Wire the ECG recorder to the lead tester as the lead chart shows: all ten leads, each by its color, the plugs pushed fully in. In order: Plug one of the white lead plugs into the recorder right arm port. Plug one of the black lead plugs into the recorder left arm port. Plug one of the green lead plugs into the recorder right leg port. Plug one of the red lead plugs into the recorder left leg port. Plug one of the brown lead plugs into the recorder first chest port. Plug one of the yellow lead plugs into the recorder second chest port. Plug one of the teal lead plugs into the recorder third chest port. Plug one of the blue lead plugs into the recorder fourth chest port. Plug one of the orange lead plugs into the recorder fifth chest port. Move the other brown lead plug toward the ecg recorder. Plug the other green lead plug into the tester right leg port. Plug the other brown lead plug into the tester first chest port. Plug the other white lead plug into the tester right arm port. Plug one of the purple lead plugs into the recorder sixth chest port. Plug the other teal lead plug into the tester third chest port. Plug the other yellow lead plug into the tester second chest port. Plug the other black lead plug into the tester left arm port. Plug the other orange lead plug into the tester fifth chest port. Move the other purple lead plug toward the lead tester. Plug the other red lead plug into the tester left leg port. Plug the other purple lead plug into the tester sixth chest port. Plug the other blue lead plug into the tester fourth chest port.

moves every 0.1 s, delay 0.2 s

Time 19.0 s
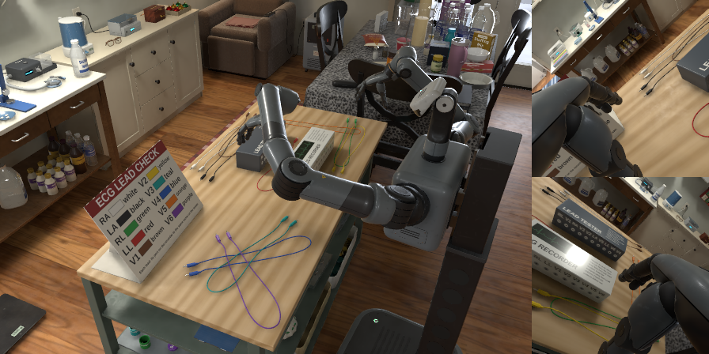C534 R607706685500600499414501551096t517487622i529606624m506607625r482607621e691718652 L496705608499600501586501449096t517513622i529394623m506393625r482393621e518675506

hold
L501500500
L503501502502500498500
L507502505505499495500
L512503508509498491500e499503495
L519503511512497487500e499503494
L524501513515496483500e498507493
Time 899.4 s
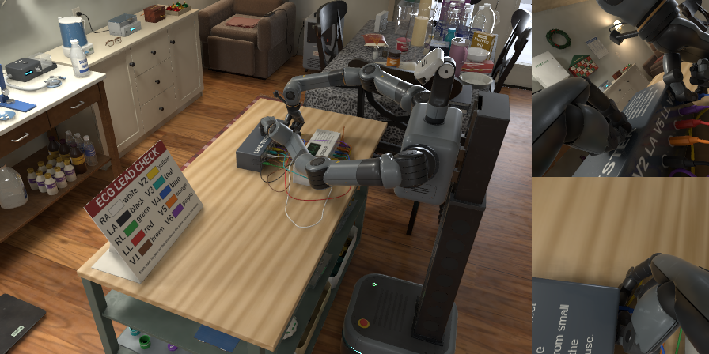C534 R527770734462587468566550557000t513537607i525555609m506545564r486543557e610692714 L504753708483584551524554420000t516449621i524444626m506445626r487452621e546720580

R491501503 L499516503
hold
R491501502
R494501501t503508497i499491495
R498501500t501500500i500499500e503493501
R500502499t500499500i500501500
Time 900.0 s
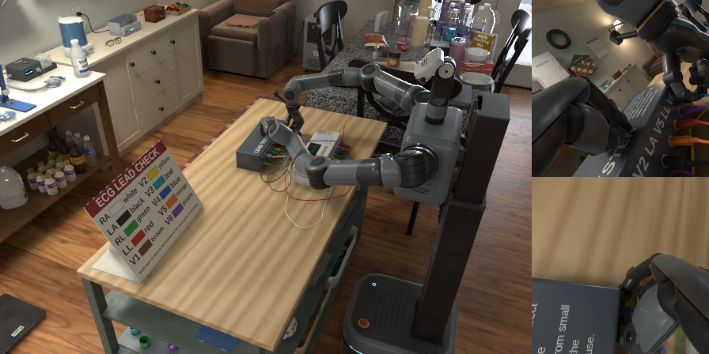C534 R527770734462587468566550557000t513537607i525555610m506545564r486543557e609692714 L504753708483584551524554420000t516449621i524444626m506445626r487452621e546720580

R500502498t500498500i500501500
R500503499t500498499i500501499 L498510501
Rt500497500i500502499 L499501500499499500500
R500502500t501492501i501509499m500499504r500499504 L498490497500499501500t502501501r500498500
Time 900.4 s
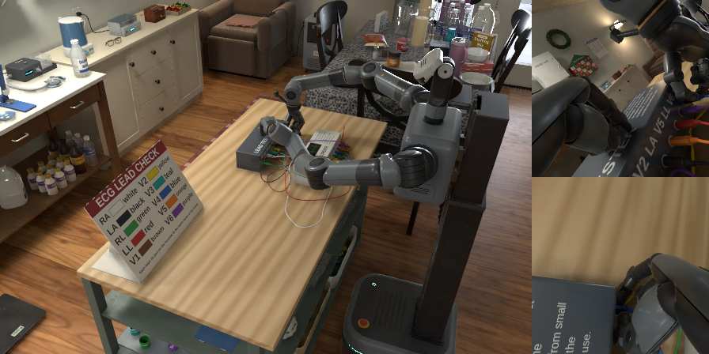C534 R527769734461586468565550557000t513535607i525557610m506545564r486543557e611690714 L504753708483584552524554420000t516449621i524444626m506445626r487452621e546720579

Rt503490502i501511499m500500506r500498506 L496479492r500496500
R504492501i501506499m500500506r500498507 L491467485499499500500
R509481503t503499500i500501500m500500506r500499505 L484460477497498499500e483462480
R519469503m500499505r500500504 L475459470496496498500e483454477
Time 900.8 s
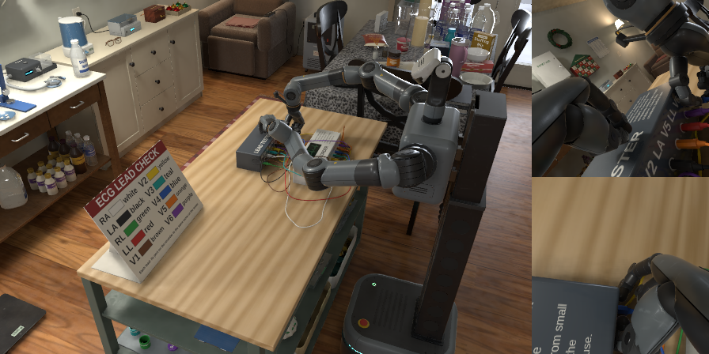C534 R527770734462587467565550557010t514528608i526565609m506544567r487541560e611690715 L503748706482584551525554420000t516453622i524445626m506447625r487451621e544719577

R530460499m500499504 L469464465495495498500i499507497
R538456495m500500502 L464469462494495498500t501498500i499506498
R540455492500500500500r500500501 L461475460494495497500t501502500i500503499m500501499
R537460491 L462479457494494497500
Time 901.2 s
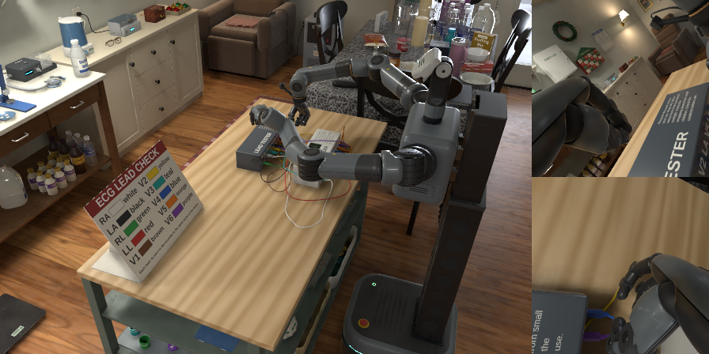C534 R535758735462587468565550557012t517527608i526566609m506544574r487540566e621682718 L493732694481587546530550419000t516453622i524445626m506447625r487448621e538702567

R531468492 L465481453494494497500t500503500
R520479494 L473481450494494497500t500501499m500502499
R509491497 L484480446494494497500e501481464
L498481445494494496500e505479457
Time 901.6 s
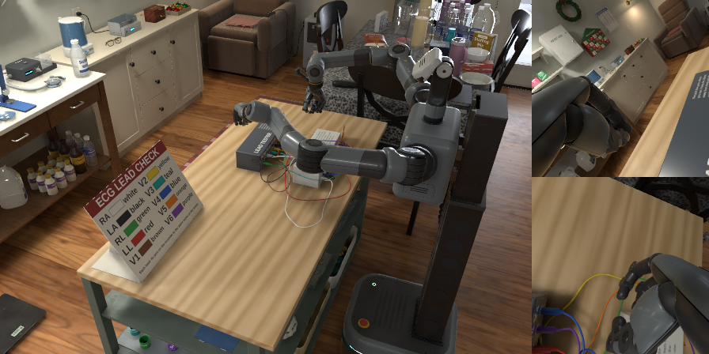C534 R550743732461586468565550557011t517527608i526566609m506544575r487540567e640673721 L479723678481591538538542418000t516454622i524445626m506446625r487448621e536689557

L510481445494494496500
L521482446494494496500m500501500
L529482449494494497500
L533483451494495497500
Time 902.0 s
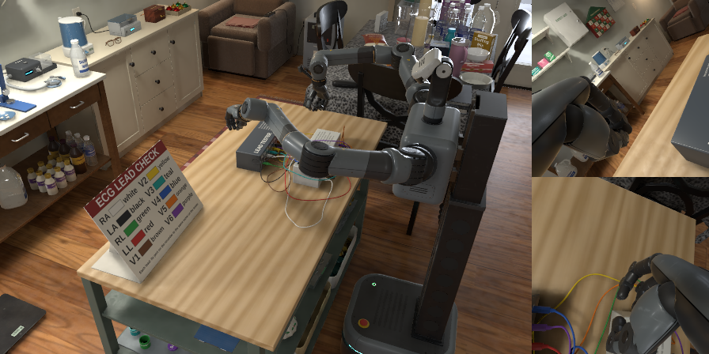C534 R553739730462586468565550557011t517527608i526566609m506544575r487540567e642673721 L475714651483595528548532419000t516455621i524446625m506447625r487448621e538681539

L532484453495496496500e523484459
R500500500 L527487457496496496500e524486464
L520490464497497497500
L512494475
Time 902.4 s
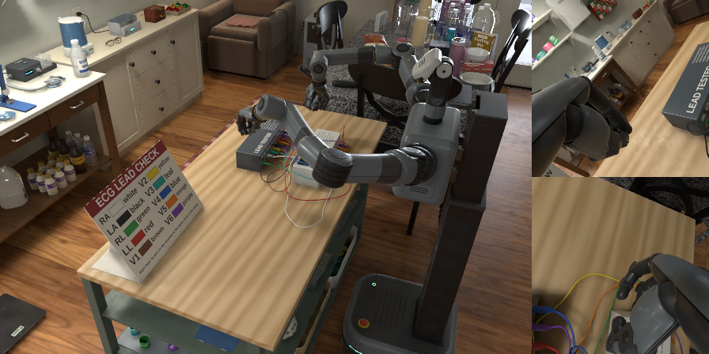C534 R553739730462586467565550557011t517527608i526566609m506544575r487540567e642673721 L488706628485597519556524421000t516455621i524446625m506447625r487448621e547675518

L505498490i500502499
L501500499499500499500
Lt500501500
hold
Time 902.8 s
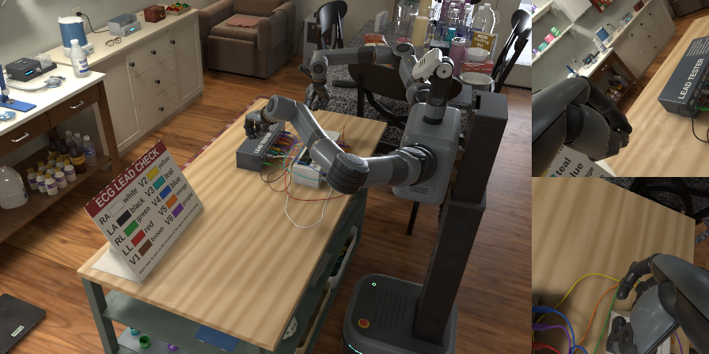C534 R553739730462586468565550557011t517527608i526566609m506544575r487540567e642673721 L494704617487598517559521422000t516455621i524446625m506447625r487448621e554672509

hold
L506498494i500501500
L513496489
L521493483
